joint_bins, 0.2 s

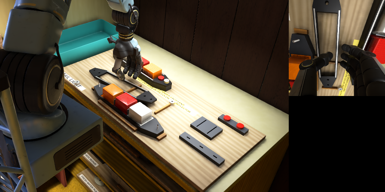R joints -31 46 -11 108 17 26 10, 645 237 72, 2 -1 -100, 100 -3 2, 24, tips 0 -24 176, 30 22 178, 0 22 178, -30 23 178. Torso joints 637. Base. Camera -221 -559 827, 63 50 -60, 64 -76 4

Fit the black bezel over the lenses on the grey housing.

130 134 130 126 129 124 127 38 128 129 128 128 128 128 128 127 128 128 127 128 128 128 128 128
